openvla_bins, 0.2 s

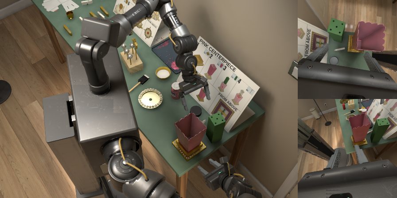R 227 265 1375, -40 -24 88, 85 -47 26, 45. L 221 16 1591, 29 85 44, -88 42 -22, 109. Base. Camera 1565, -6 -57 -82

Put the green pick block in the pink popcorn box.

128 128 128 128 128 128 104 152 127 109 171 113 144 252 128 128 128
